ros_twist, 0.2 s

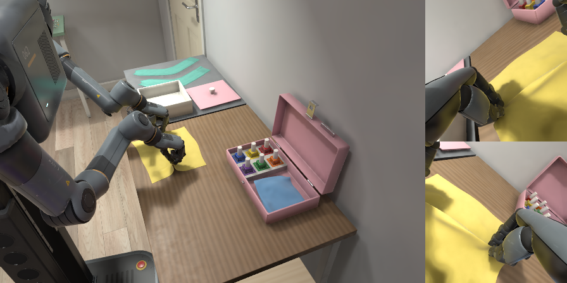R 370 154 38, -1 1 -100, 99 17 -1, 0, tips 16 38 123, 24 51 125, 6 49 124, -14 43 56. L 338 338 37, 0 0 -100, -98 -18 0, 0, tips 17 -36 123, 24 -48 124, 6 -42 122, -14 -43 56. Base. Camera 378 -701 793, 12 77 -63, 98 -19 -5

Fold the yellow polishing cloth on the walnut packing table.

right_twist: {linear: {x: 0.001, y: -0.007, z: 0.010}, angular: {x: 0.00, y: 0.00, z: 0.00}}
right_gripper: {position: 0.000}
right_thumb: {thumb_x: 0.000, thumb_y: 0.000, thumb_z: 0.000}
right_index: {index_x: 0.000, index_y: 0.000, index_z: 0.000}
right_middle: {middle_x: 0.000, middle_y: 0.000, middle_z: 0.000}
right_ring: {ring_x: 0.000, ring_y: 0.000, ring_z: 0.000}
left_twist: {linear: {x: -0.002, y: 0.004, z: 0.009}, angular: {x: 0.00, y: 0.00, z: 0.00}}
left_gripper: {position: 0.000}
left_thumb: {thumb_x: 0.000, thumb_y: 0.000, thumb_z: 0.000}
left_index: {index_x: 0.000, index_y: 0.000, index_z: 0.000}
left_middle: {middle_x: 0.000, middle_y: 0.000, middle_z: 0.000}
left_ring: {ring_x: 0.000, ring_y: 0.000, ring_z: 0.000}
cmd_vel: {linear: {x: 0.000, y: 0.000}, angular: {z: 0.00}}
